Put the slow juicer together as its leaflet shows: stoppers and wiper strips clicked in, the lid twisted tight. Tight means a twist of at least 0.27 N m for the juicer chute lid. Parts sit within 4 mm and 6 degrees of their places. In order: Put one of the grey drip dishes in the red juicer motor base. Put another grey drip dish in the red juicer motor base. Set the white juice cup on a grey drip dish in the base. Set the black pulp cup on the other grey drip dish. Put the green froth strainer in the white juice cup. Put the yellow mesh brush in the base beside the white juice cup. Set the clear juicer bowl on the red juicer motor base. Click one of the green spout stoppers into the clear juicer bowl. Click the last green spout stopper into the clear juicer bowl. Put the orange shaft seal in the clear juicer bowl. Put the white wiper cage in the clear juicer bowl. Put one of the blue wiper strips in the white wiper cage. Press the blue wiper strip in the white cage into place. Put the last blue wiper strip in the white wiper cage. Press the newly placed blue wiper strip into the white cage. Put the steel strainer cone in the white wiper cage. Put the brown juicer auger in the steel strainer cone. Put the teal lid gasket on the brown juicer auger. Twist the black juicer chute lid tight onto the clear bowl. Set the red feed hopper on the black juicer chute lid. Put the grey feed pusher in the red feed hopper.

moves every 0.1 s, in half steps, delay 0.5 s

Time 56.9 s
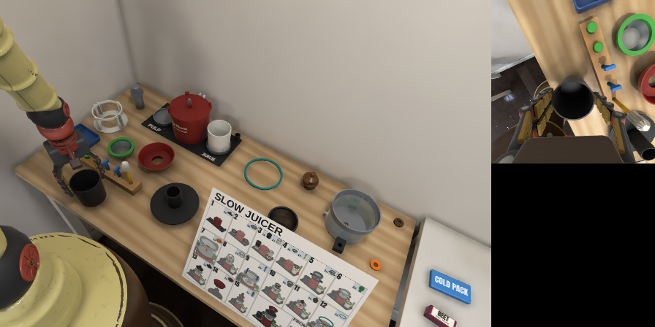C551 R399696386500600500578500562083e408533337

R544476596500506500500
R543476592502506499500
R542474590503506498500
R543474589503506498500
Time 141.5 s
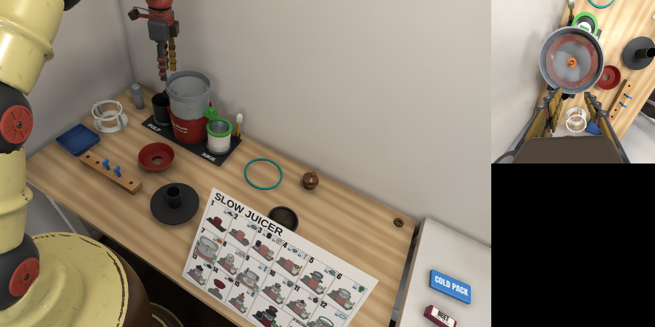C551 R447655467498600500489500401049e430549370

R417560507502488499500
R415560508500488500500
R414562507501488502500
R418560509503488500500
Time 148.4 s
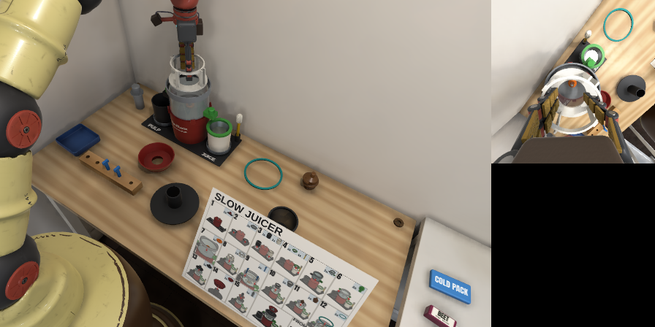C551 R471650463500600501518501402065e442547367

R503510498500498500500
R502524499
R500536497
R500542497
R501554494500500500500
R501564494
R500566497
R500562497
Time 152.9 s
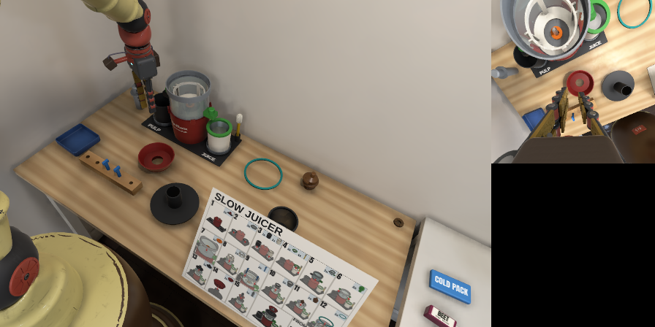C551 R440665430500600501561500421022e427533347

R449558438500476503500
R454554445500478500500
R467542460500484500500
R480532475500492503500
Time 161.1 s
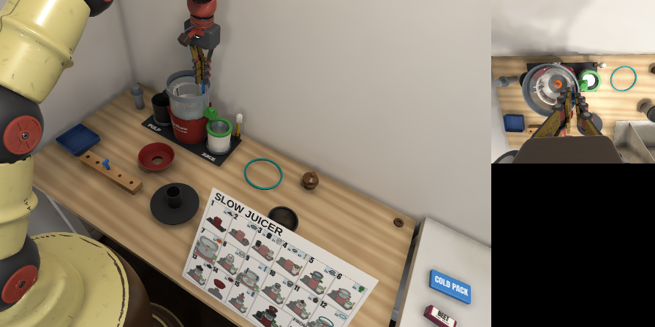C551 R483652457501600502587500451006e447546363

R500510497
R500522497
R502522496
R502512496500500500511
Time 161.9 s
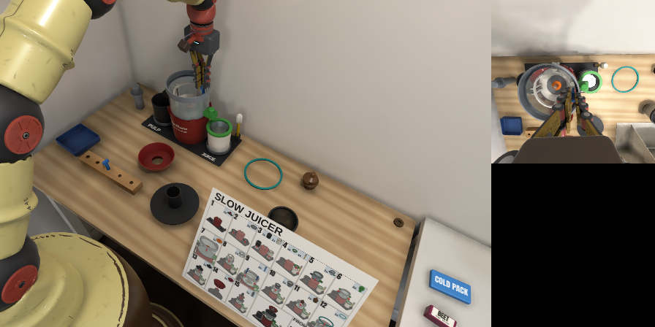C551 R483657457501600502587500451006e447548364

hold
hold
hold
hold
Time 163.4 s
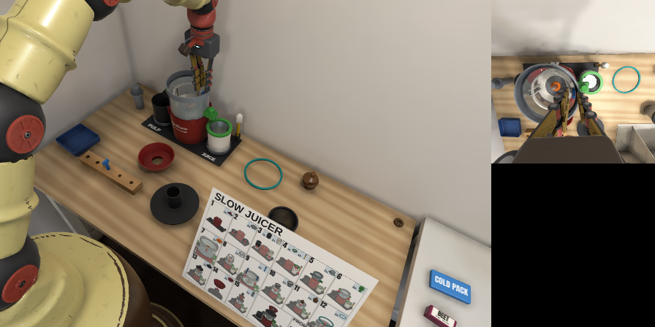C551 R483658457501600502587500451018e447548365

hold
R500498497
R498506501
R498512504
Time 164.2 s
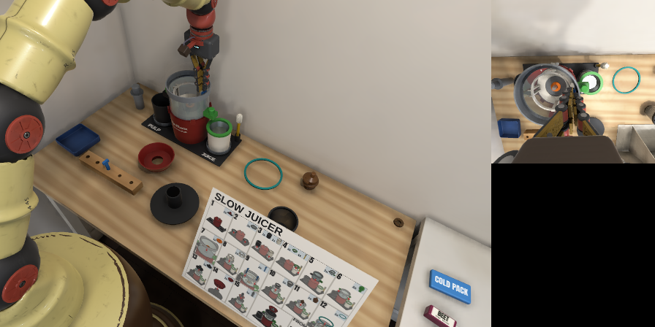C551 R483659457501600502587500451000e447548365

R497504500
hold
hold
R498504497500496503500
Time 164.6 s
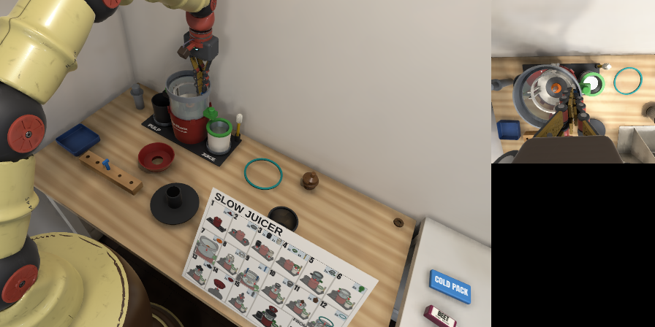C551 R482661458502600503587500450000e447550366

R495502496500494503500
R495502496500492500500
R498494497502492499500
R498492494501492502500
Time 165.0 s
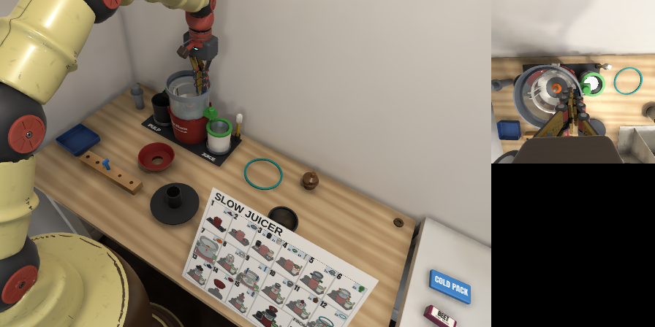C551 R482661458502600502587500450000e447550366

R499492496501492502500
hold
hold
hold
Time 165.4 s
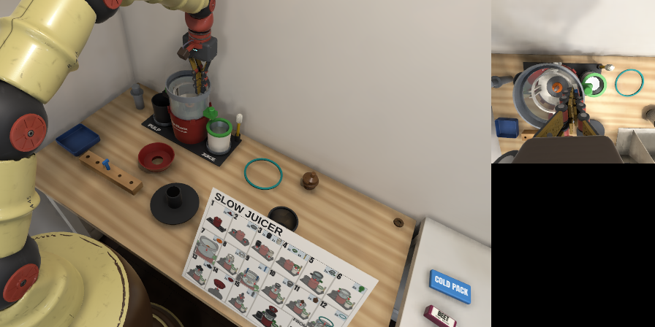C551 R481662459501600502589500455000e447550366

hold
hold
hold
hold
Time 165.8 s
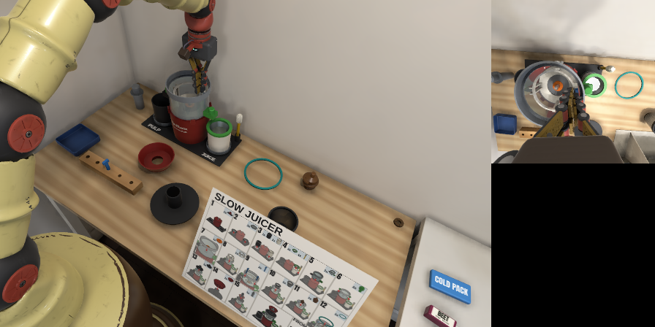C551 R481661458501600502591500458000e447550366

R503500498500496500500
R503502498498492501500
R505502497497490500500
R506502498497490500500
R503504498498492501500
R503506498
R502508496500498500500
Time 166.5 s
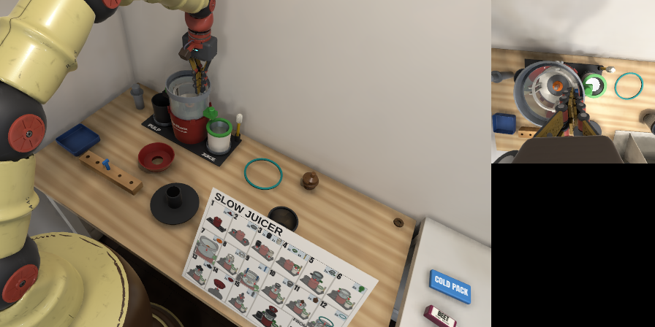C551 R481662458500600502592500462000e447550366

R500506497
R500502497
hold
R500502497500504500500
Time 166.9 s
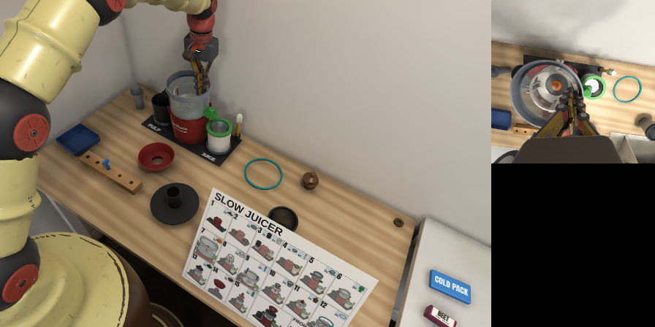C551 R482663459500600500594500466000e448552368

R500502497500510500500
R499502496500512500500
R499502496500512500500
R499502496500512500500
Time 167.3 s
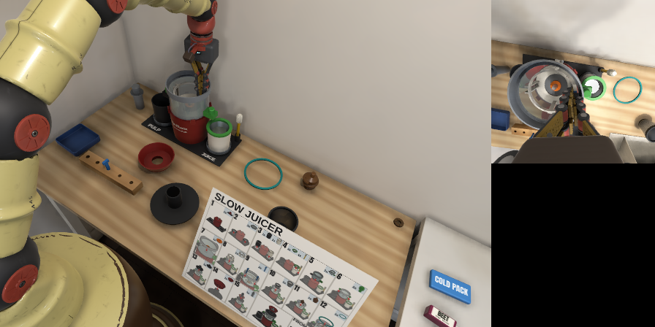C551 R482664458500600500594500467000e448552368

R498502494500512503500
R498502494500512503500
R499502496500512500500
R499502496500512500500
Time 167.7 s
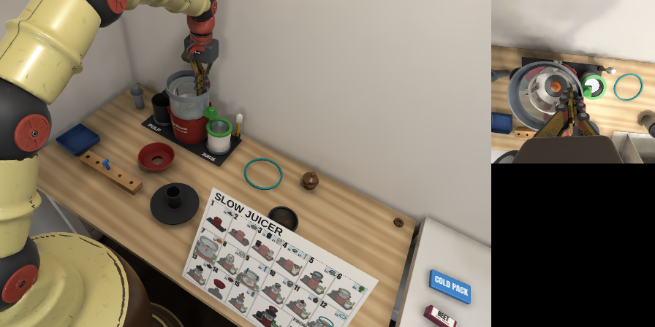C551 R482664459501600500592499460000e448552368

R498502494500510500500
R500502493500506500500
hold
R499502496
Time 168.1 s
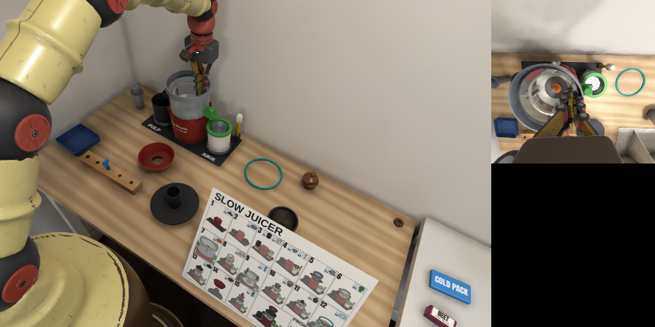C551 R482664458500600500588500452000e448552368

hold
hold
R499508496
R499514496
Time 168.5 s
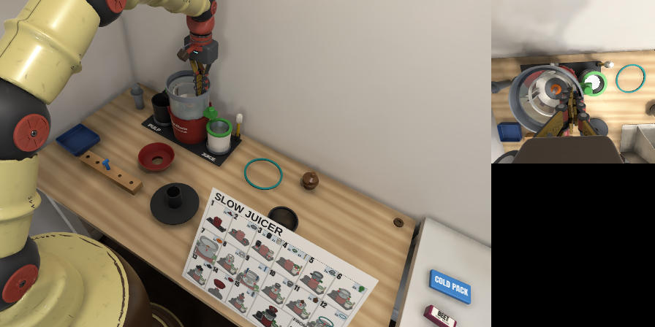C551 R482664458501600500585500448000e448552368

R499518496
R499522496
hold
hold
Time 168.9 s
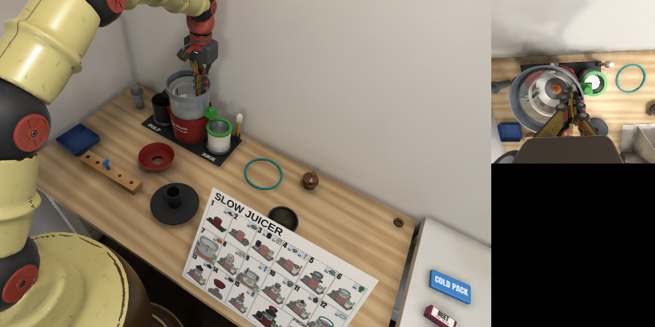C551 R482664458501600500585500448000e448552368

R499508496
R499494496
R499474496
R497452492501500502522
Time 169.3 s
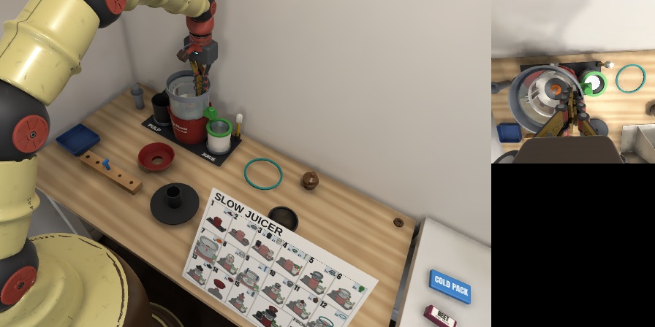C551 R482664458501600501585499448000e448553368

R477440477
R453446462
R432468452
R419490447
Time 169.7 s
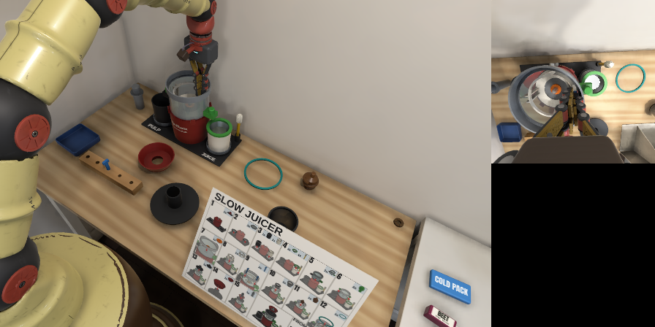C551 R482663459501600500585499448000e448552368

R412510445
R415516445
R418524443
R421532443
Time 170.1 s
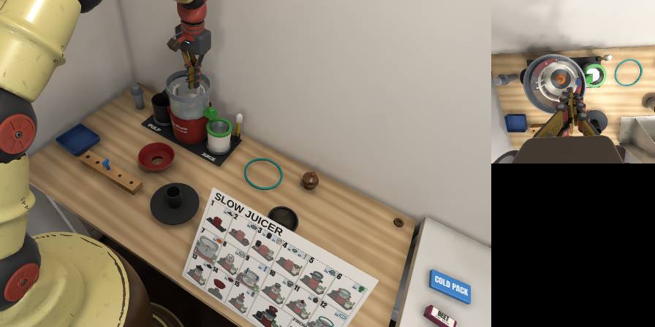C551 R470653451501600501585500448003e442542360

R423544447
R425550450
R428552450
R428554450
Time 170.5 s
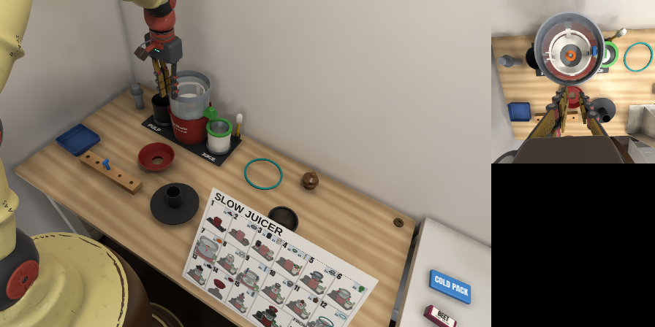C551 R451658439501600501585500448022e433535351

R428554450
R428554450498498501500
R428552450
R428552450
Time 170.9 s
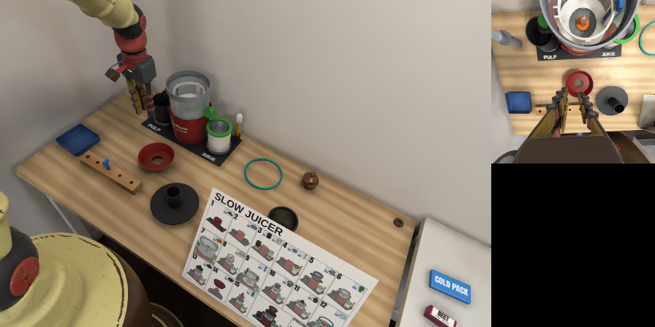C551 R437669430501600500585500448022e426533348

R435550453501500502500
R441548458
R458540468
R476530480
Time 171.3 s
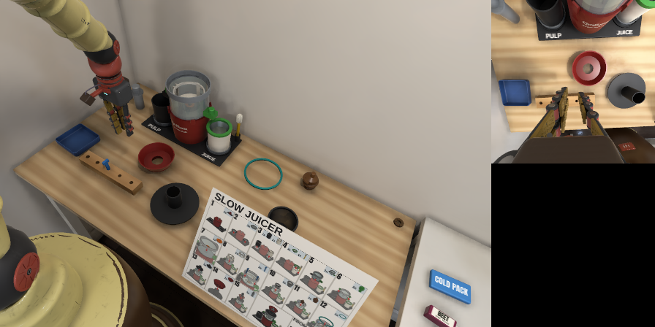C551 R419683419501600500586499448022e419535348

R489518488
R497508495
R500502497
hold
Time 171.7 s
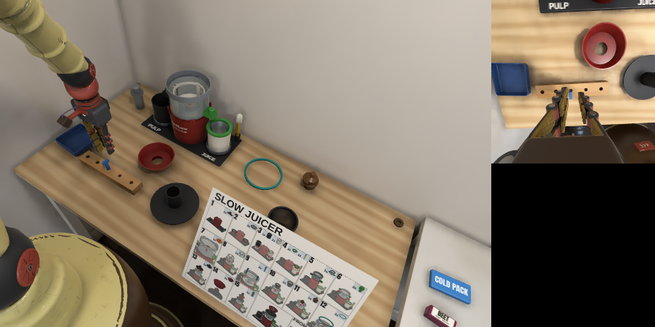C551 R408692412501600500586499448022e413538350

hold
hold
R502508499
R502522499500498500500
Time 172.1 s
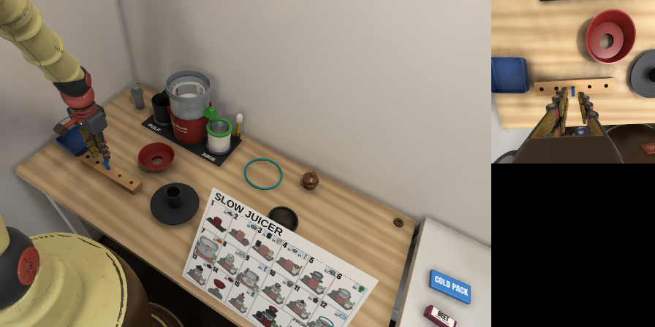C551 R406696411500600500586500448022e412540351

R500526497
R500520497
R500512497
R500506497
hold
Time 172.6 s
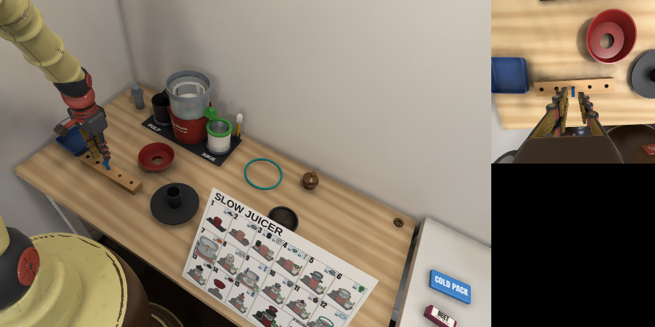C551 R406697411500600500586500448022e412542353

R502498499
R502498499500500500478
hold
hold
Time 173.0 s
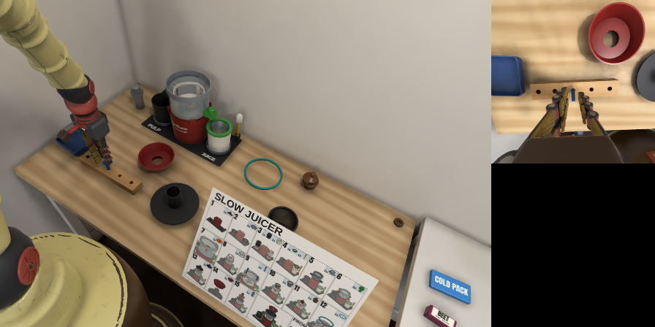C551 R406702411500600500586500449022e411544355

hold
hold
hold
hold
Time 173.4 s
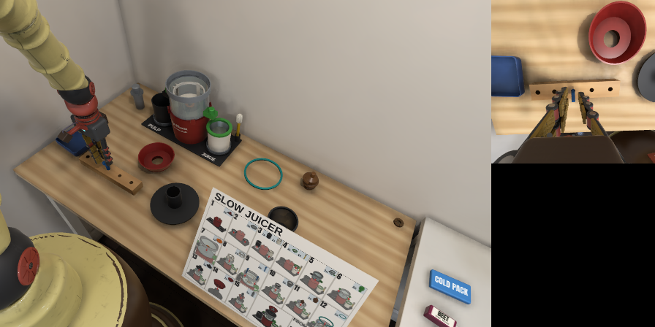C551 R406702411500600500586500449022e411544356

hold
hold
hold
hold
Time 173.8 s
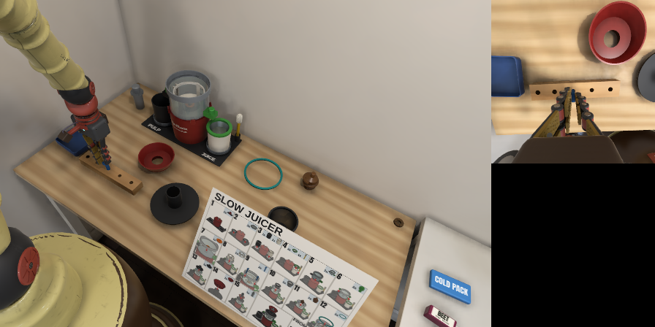C551 R406702411500600500586500449008e411544355

hold
R500476497
R502452499
R505428504500498500500
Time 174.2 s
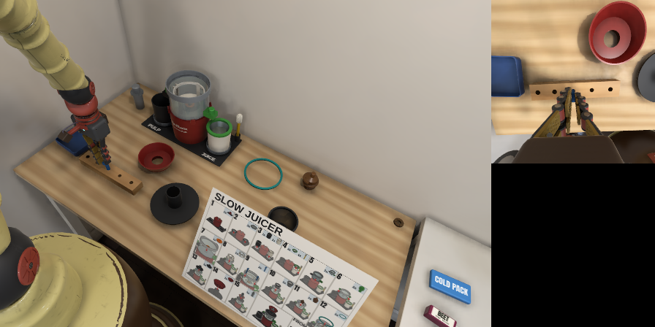C551 R406702411500600500586500449007e411544356

R510420507500494500500
R514436512500482500500
R515460514498470501500
R517472520498464501500
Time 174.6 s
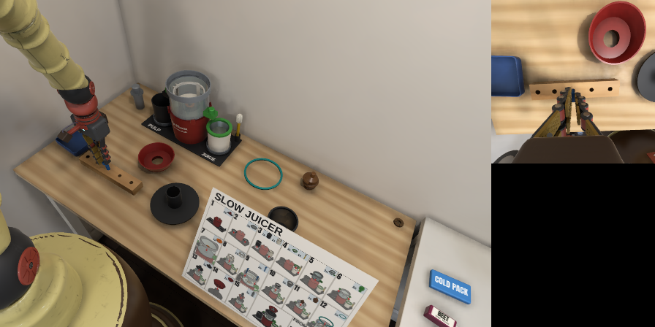C551 R406698411500600500586500449006e412541353

R519474521500462500500
R521474519502462499500
R522472521502462499500
R521472522500464500500
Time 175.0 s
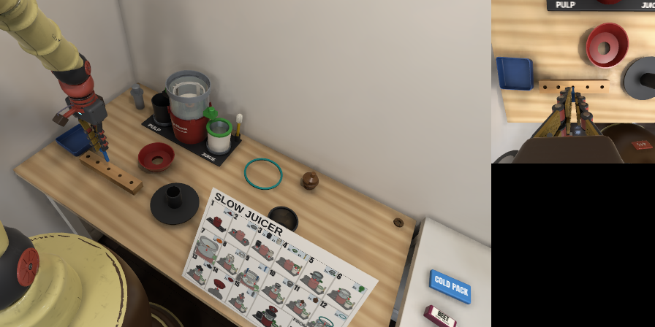C551 R408686413500600500591500458006e414535347

R521474522500464500500
R522474524500464500500
R522472524500462500500
R522472521500462500500
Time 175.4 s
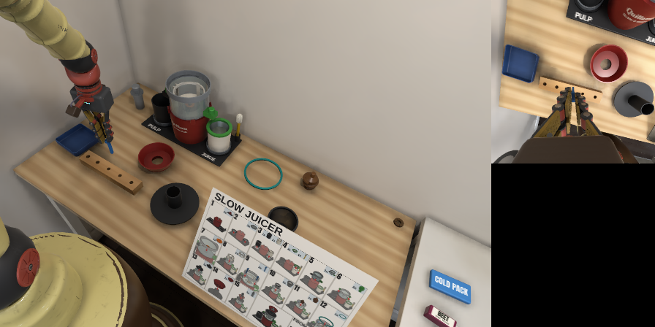C551 R413680419500600500599500489006e416534347

R522472521502464499500
R522472521502464499500
R521472522500462500500
R521472522500462500500
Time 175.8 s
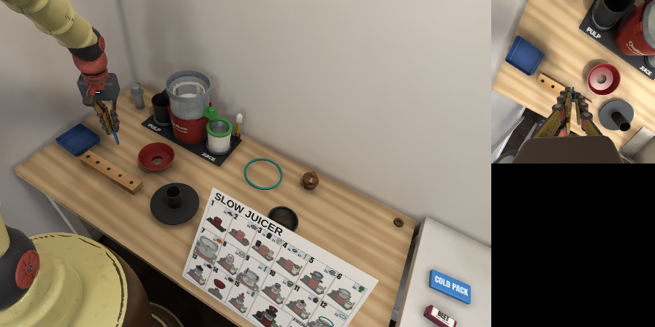C551 R417675424500600500599500513006e418534347

R521474522500464500500
R522470524500464500500
R522470521500464500500
R522470521502464499500
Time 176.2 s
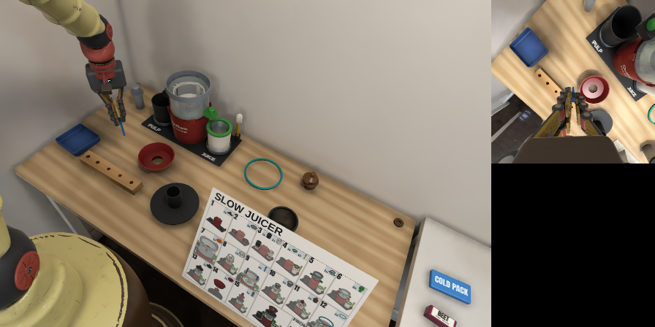C551 R421670429500600500592500540006e420533348

R522472521502462499500
R522470524500462500500
R521470522500464500500
R522470524500464500500
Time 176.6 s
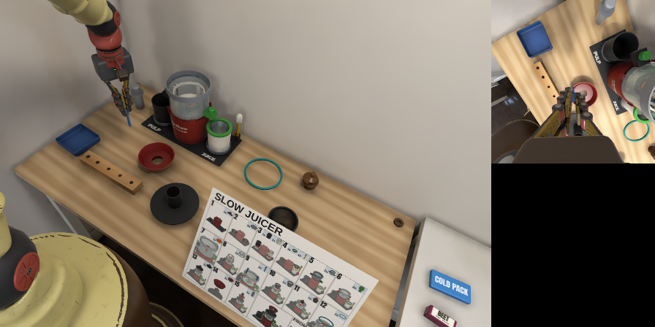C551 R426664434500600500577500564006e421533349

R522472521500462500500
R522472521500462500500
R521472519502464499500
R518472519502464499500
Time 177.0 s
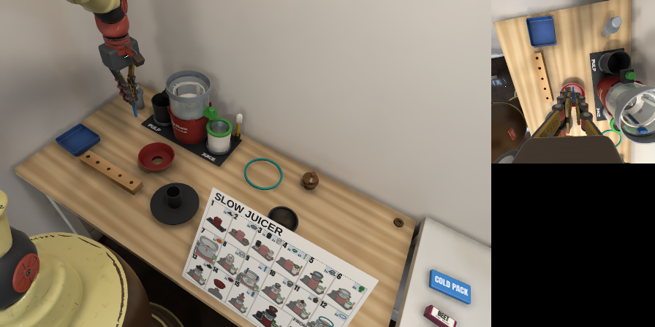C551 R431658440501600500556500583006e423533351

R517474517501464502500
R517474517501464502500
R520474518500462500500
R525468524500462500500
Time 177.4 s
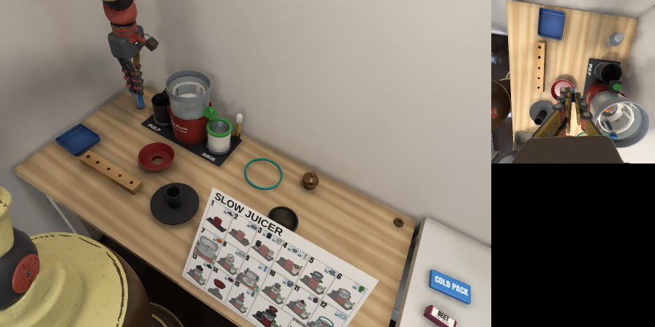C551 R435653445501600500530500595006e425534353

R528464529500464500500
R530464532502464499500
R528472529502462499500
R523478525501462502500
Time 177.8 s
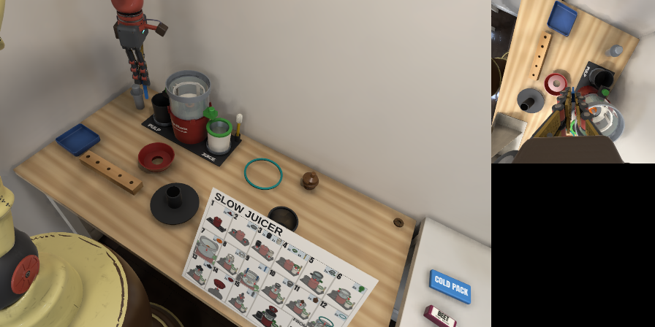C551 R439648449500600500502500600006e427535354

R521484519500464500500
R520488518502464499500
R518488519503464500500
R518492519501464502500
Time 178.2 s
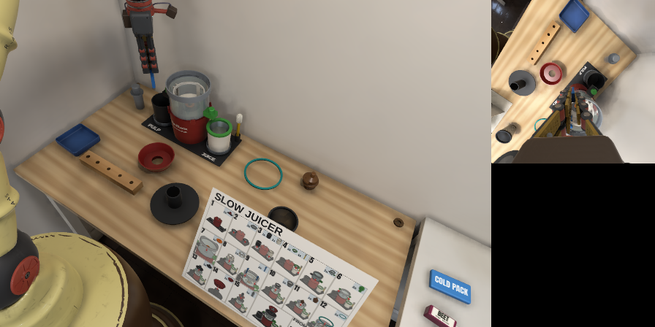C551 R445641457501600501474500597006e429537358

R521492519500462500500
R521492519500462500500
R521492519502464499500
R519496516502464499500
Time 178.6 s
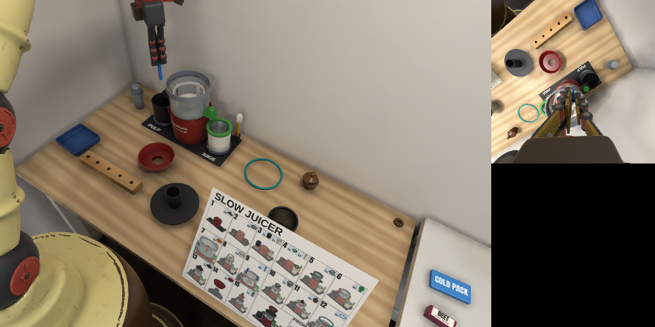C551 R449638462501600501448500586006e431540362

R516498516501464502500
R515514514501472502500
R515532514502482499500
R509544506
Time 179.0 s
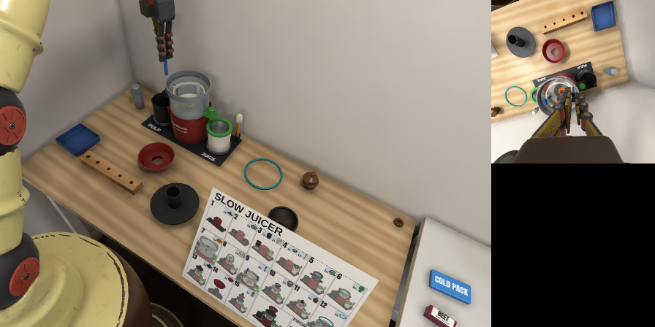C551 R453637467500600500426500568006e433543366

R503540500
R501526494
R502512496
R502502496
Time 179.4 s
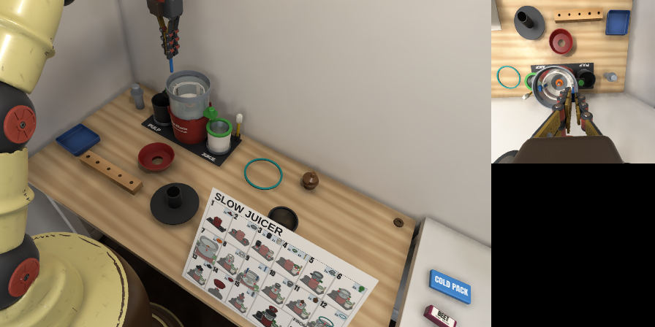C551 R457639471500600501413499549006e435548370

hold
R500498497
hold
hold
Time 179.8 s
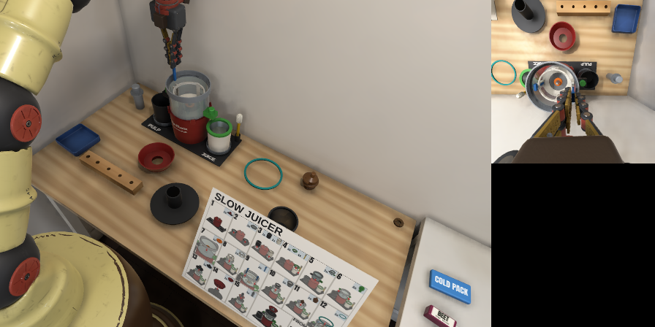C551 R458647472501600501412500547006e436550371

hold
hold
hold
hold
